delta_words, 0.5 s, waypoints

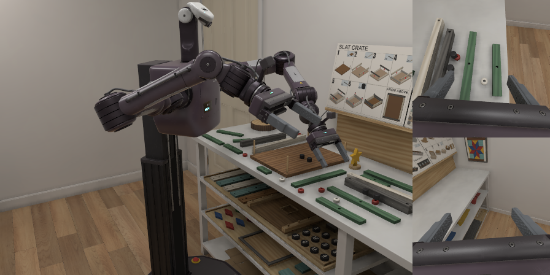R 214 247 836, 71 42 -57, -62 0 -78, 110. L 448 522 1297, 33 71 -63, -89 0 -47, 98. Base. Camera 668, -1 30 95, 100 4 0

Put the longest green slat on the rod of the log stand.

R up 1 tipaway 0 L right 54 down 60 near 30 tipaway 0 close 54 B500500500
